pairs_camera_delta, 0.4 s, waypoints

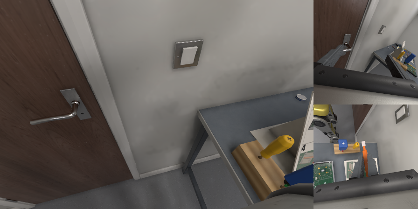R 422 -37 161, -55 32 77, -30 -94 18, 11. L -319 81 239, 61 -54 58, 78 32 -53, 110. Base. Head -14 48. Camera 500, 0 -67 -74

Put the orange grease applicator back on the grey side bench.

R: position x=-1 y=-1 z=+0 rotation rx=+0.0 ry=+0.0 rz=+0.0 grip=-11 | L: position x=-1 y=-1 z=+1 rotation rx=+0.0 ry=+0.1 rz=+0.0 | base forward=+45 left=+5 turn_left=+12.2 | head pan=-0.1 tilt=+0.0
